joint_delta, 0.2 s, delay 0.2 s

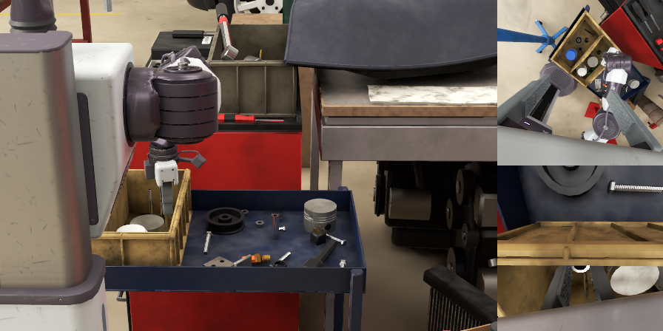R joints 82 -1 -123 38 -62 19 32, 623 -93 45, 0 0 -100, -97 -26 0, 26. L joints 155 -6 -147 76 -39 76 -159, 511 41 550, 0 0 -100, 45 -89 0, 104. Torso joints 604. Camera -1102 -351 911, 92 4 -40, 3 -100 -1

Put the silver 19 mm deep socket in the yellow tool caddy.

R497497497492502504497511
